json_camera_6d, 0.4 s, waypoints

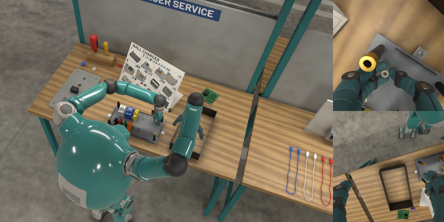R 107 90 1574, -8 58 81, -84 -48 26, 126, tips 0 -75 146, 12 74 147, -12 74 147. L -59 67 2027, -10 53 84, 19 84 -50, 0, tips 0 7 146, 12 -10 147, -12 -7 146. Base. Camera 1737, 8 -58 -81
{"right": {"position": [0.107, 0.090, 1.574], "rotation": [-0.542, 0.661, -0.518, -0.837, -0.481, 0.261], "gripper": 0.126, "thumb": [0.000, -0.075, 0.146], "index": [0.012, 0.074, 0.147], "middle": [-0.012, 0.074, 0.147]}, "left": {"position": [-0.059, 0.067, 2.027], "rotation": [0.977, -0.110, 0.184, 0.190, 0.843, -0.503], "gripper": 0.000, "thumb": [0.000, 0.007, 0.146], "index": [0.012, -0.010, 0.147], "middle": [-0.012, -0.007, 0.146]}, "base": [0.000, 0.000, 0.000]}

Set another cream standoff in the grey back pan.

{"right": {"position": [0.107, 0.090, 1.574], "rotation": [-0.542, 0.661, -0.518, -0.837, -0.481, 0.261], "gripper": 0.126, "thumb": [0.000, -0.075, 0.146], "index": [0.012, 0.074, 0.147], "middle": [-0.012, 0.074, 0.147]}, "left": {"position": [-0.060, 0.073, 2.035], "rotation": [0.977, -0.110, 0.184, 0.190, 0.843, -0.503], "gripper": 0.000, "thumb": [0.000, 0.002, 0.143], "index": [0.012, -0.001, 0.143], "middle": [-0.012, -0.006, 0.146]}, "base": [0.000, 0.000, 0.000]}
